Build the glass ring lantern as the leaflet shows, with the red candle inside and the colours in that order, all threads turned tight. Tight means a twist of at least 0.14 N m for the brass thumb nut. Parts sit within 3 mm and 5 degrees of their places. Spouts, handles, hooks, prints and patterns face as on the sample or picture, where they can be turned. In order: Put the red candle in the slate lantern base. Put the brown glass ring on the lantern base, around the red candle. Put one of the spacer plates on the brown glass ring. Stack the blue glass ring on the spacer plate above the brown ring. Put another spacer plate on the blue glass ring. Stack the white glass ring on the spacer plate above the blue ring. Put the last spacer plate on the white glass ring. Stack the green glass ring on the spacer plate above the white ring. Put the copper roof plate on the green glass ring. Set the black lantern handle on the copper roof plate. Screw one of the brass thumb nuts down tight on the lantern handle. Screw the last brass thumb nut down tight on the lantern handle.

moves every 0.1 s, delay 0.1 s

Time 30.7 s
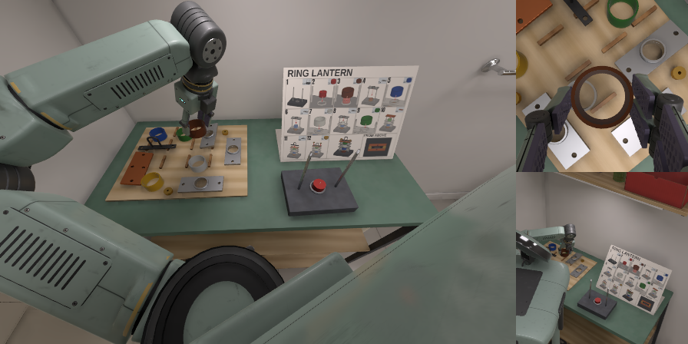C552 R457577356466591525560500580057e416539275 E473552

R549474499500513499500
R550474499500513499500
R550475498500512500500
R550477494500512500500e522486521
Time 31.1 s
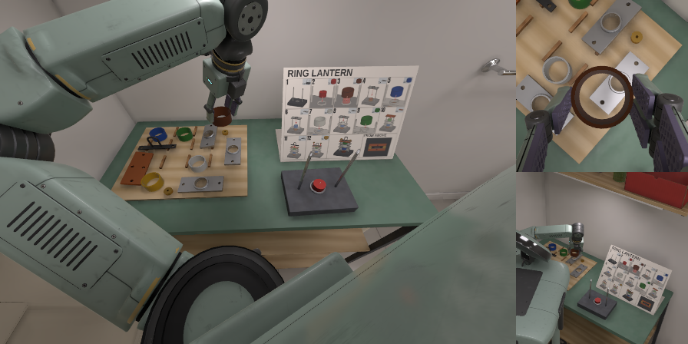C552 R478566355472591531574500568057e424532283 E473552

R550480490500512500500
R549487484500512499500
R549492478500513499500
R549497474500513499500e518494516
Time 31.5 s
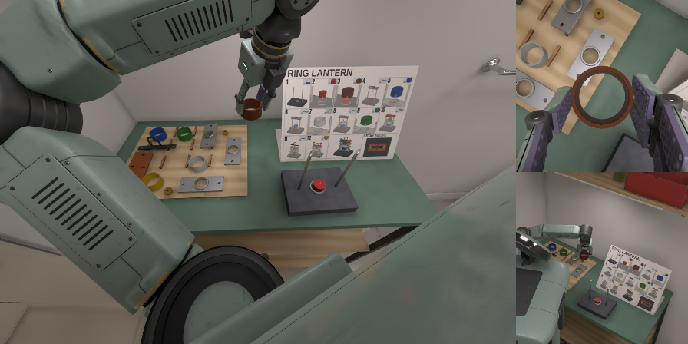C552 R500559350478591535585500553057e433526291 E473552

R547499472500512500500e520503526
R548501470499512500500e524503528
R548501470499512500500e527495521
R547500471500512500500e529489515
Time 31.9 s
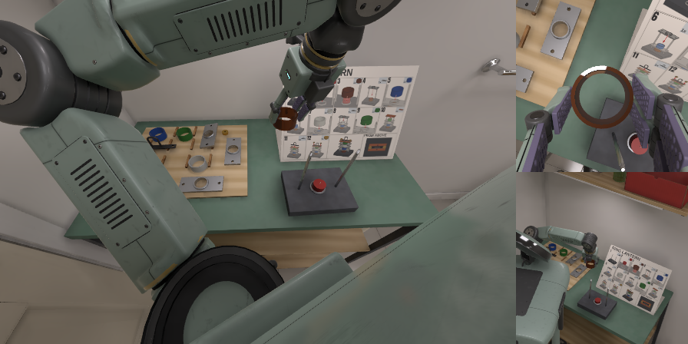C552 R520558338484591539593500537057e442525300 E473552

R548501470500513499500e532493518
R547506471500513499500e534498522
R542515475500512500500e533505524
R530531482499511500500e526521531
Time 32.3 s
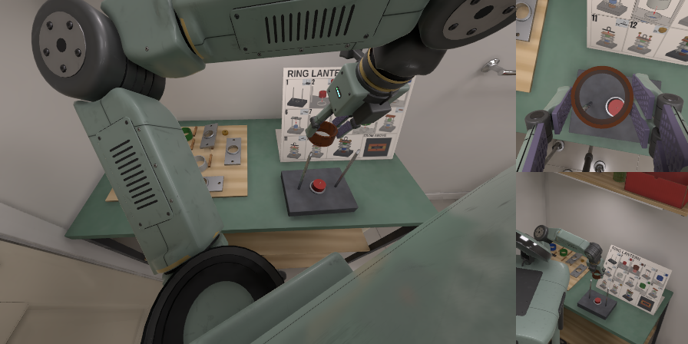C552 R538559327491591541598500522057e455522308 E473552

R518546490499509499500e514530529
R508554496500505499500e503526520
R502555498e499520512
R500549499500501500500e499517510
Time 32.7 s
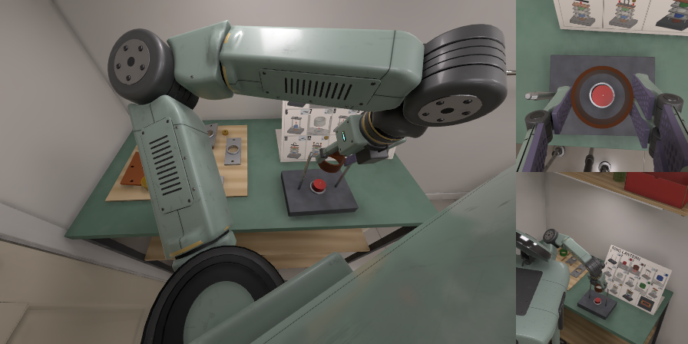C552 R547579321496591542600500509057e463530319 E473552

R500540500
R500529500
R500517500
R500506500
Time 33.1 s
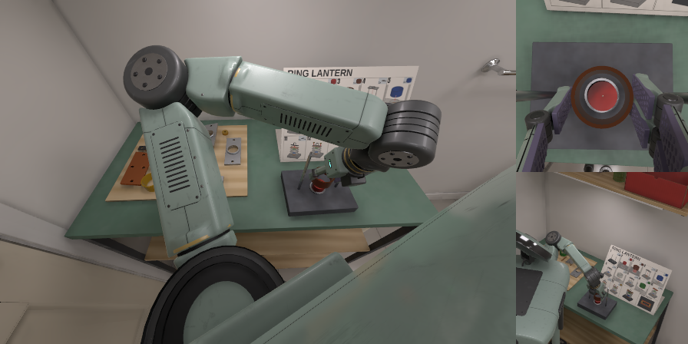C552 R547595321496591542600500509057e463536322 E473552

hold
hold
R499509500
R499518500
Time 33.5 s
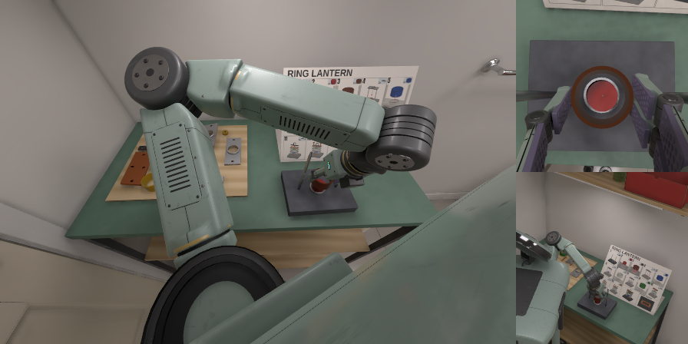C552 R547596322496591542600500509057e463537323 E473552

R499519500
R500513500
R500509500
R500507500
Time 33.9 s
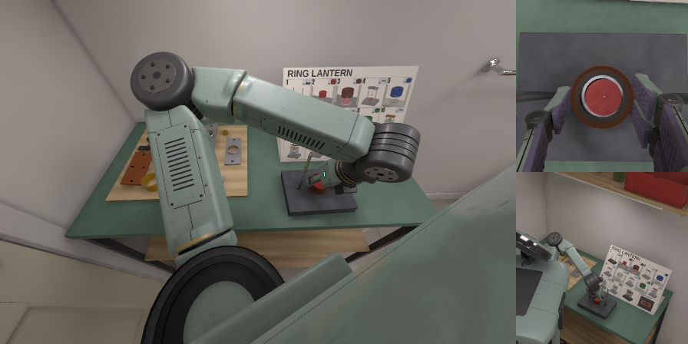C552 R547603322496591542600500509057e464539324 E473552

hold
hold
R500501500500500500510
R500501500500500500507
